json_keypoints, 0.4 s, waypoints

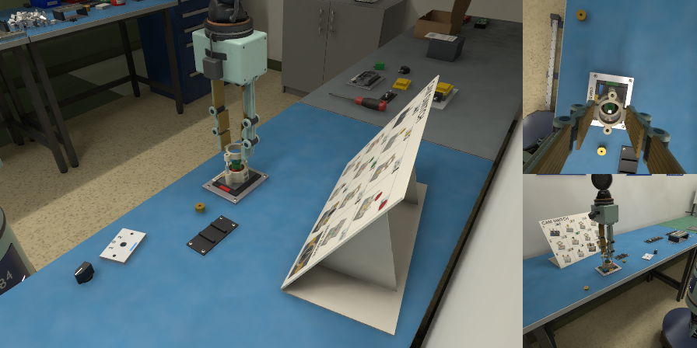R 613 248 113, 0 0 -100, 87 -49 0, 53. Base. Camera 764 -453 553, -11 80 -59, 99 13 -1
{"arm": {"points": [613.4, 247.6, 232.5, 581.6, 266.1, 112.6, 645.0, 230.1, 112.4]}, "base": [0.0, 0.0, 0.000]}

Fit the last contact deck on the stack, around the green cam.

{"arm": {"points": [612.0, 246.5, 205.7, 582.6, 264.4, 85.7, 642.9, 230.2, 85.8]}, "base": [0.0, -0.1, 0.000]}
